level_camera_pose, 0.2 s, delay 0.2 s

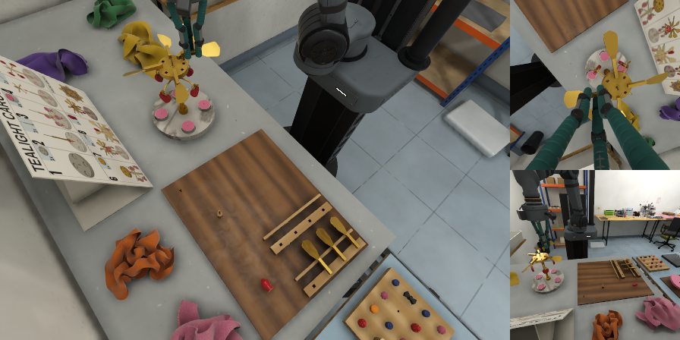R -115 456 548, -1 100 -1, -63 -2 -78, 14. Base. Camera 700, 7 89 45, 100 -8 0
R471614387499600499437498422014 B500500500

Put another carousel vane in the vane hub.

R470617388499600499435498424008
